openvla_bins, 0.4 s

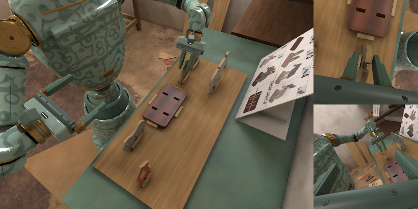R -186 -30 485, 60 -62 50, 78 61 -17, 110. L 122 -164 830, -21 85 48, -85 -41 35, 26. Camera 681, -5 -59 -81

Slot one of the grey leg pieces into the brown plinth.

128 128 128 128 128 128 255 129 137 140 128 128 128 61
